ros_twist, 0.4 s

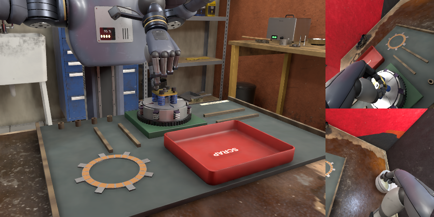R 461 -345 297, 0 0 -100, 92 -39 0, 96, tips 15 -12 123, 21 106 124, 4 106 125, -13 107 122, -28 104 102. L 431 23 109, 0 -1 -100, -99 11 0, 0, tips 15 -37 124, 16 -56 124, 6 -45 63, -10 -42 56, -22 -42 51. Camera 1061 -232 268, -87 38 -31, 40 92 2

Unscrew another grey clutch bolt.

right_twist: {linear: {x: 0.000, y: 0.000, z: 0.000}, angular: {x: 0.00, y: 0.00, z: 0.00}}
right_gripper: {position: 0.096}
right_thumb: {thumb_x: 0.000, thumb_y: 0.000, thumb_z: 0.000}
right_index: {index_x: 0.000, index_y: 0.000, index_z: 0.000}
right_middle: {middle_x: 0.000, middle_y: 0.000, middle_z: 0.000}
right_ring: {ring_x: 0.000, ring_y: 0.000, ring_z: 0.000}
right_little: {little_x: 0.000, little_y: 0.000, little_z: 0.000}
left_twist: {linear: {x: 0.000, y: 0.003, z: 0.001}, angular: {x: 0.00, y: 0.01, z: 2.08}}
left_gripper: {position: 0.000}
left_thumb: {thumb_x: 0.000, thumb_y: 0.000, thumb_z: 0.000}
left_index: {index_x: -0.002, index_y: -0.001, index_z: -0.001}
left_middle: {middle_x: 0.000, middle_y: 0.000, middle_z: 0.000}
left_ring: {ring_x: 0.000, ring_y: 0.000, ring_z: 0.000}
left_little: {little_x: 0.000, little_y: 0.000, little_z: 0.000}
